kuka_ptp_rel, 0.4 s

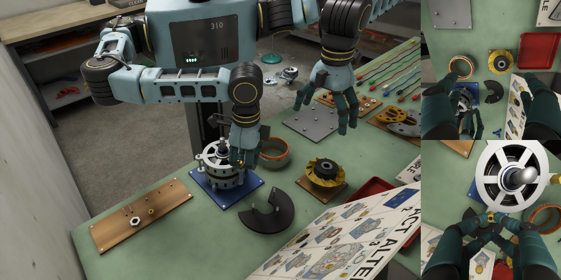R joints 91 6 -90 82 -89 90 106, 453 50 124, 0 0 -100, -86 50 0, 6, tips 18 -11 130, 19 11 130, -19 5 128, -19 -5 128. L joints 127 59 -113 114 -70 91 80, 423 241 220, 0 0 -100, 87 49 0, 110, tips 19 63 131, 19 -63 131, -19 -63 131, -19 63 132. Torso joints 700. Base. Camera 917 -51 611, -76 3 -65, 11 99 -9

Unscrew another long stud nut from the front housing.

R: PTP_REL {A1 -0.12, A2 1.05, A3 0.16, A4 3.70, A5 -0.07, A6 0.30, A7 -41.84}
R: GRIP(0.0)
R: SET_thumb({thumb_x 0.2, thumb_y 1.0, thumb_z -1.0})
R: SET_ring({ring_x 0.0, ring_y 1.1, ring_z -1.1})
L: GRIP(109.8)
